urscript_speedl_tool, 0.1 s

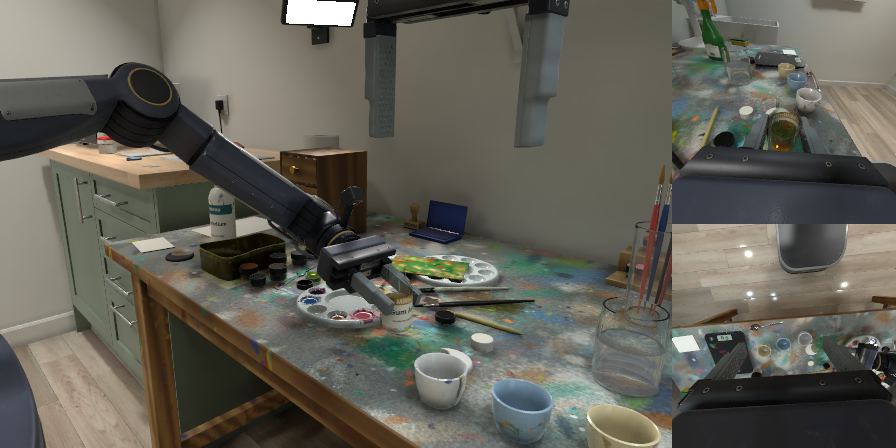R 77 15 335, 0 100 0, -67 0 74, 110. L 85 262 600, 58 31 -75, -79 0 -61, 43. Camera 327, 0 25 97, 100 1 0

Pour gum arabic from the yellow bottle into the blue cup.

speedl(in_tool([0.000, 0.000, 0.000, 0.00, 0.00, 0.00]), a=5) # right
rq_move(0) # right
speedl(in_tool([0.161, -0.002, 0.097, -0.16, -0.17, 0.22]), a=5) # left
rq_move(178) # left
